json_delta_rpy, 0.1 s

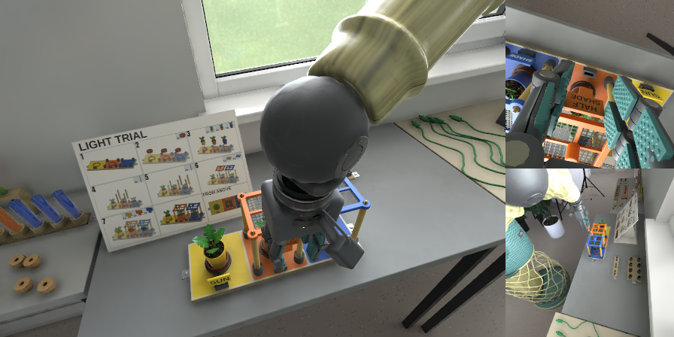R 628 54 174, 12 -6 -99, 43 90 -1, 43. Base. Camera 491 210 517, 61 -44 -66, -64 -77 -8

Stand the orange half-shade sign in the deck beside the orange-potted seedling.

{"arm": {"position": {"x": 5.5, "y": -1.4, "z": -20.7}, "grip": 0.37}}
